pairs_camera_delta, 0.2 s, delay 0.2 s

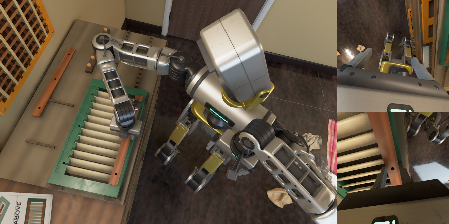R -169 97 918, -12 46 88, 97 22 2, 33. L 179 148 700, -12 45 89, -75 -63 22, 110. Base. Camera 950, 12 -45 -89

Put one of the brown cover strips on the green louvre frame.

R: position x=+2 y=-2 z=+1 rotation rx=+0.5 ry=+0.5 rz=-0.2 grip=+13 | L: position x=+0 y=+0 z=+0 | base forward=+0 left=+0 turn_left=+0.0
